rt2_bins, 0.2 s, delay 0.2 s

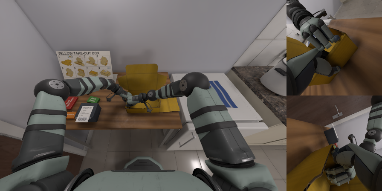R 502 101 57, 25 40 -88, -17 92 36, 0, tips 29 63 76, 17 38 52, 5 34 54, -8 32 50. L 540 115 28, 1 0 -100, 7 100 0, 7, tips 12 -30 104, 18 -49 104, 3 -49 104, -10 -51 102. Base. Head 0 52. Camera 126 -1 634, 62 0 -78, 0 -100 0

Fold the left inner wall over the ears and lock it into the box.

0 128 132 160 128 128 128 255 128 125 131 128 128 128 128 128 128 127 128 127 129 128 128 128 128 128 253 128 128 128 128 128 128 128 128 128 128 128 128 128 128 128 128 128
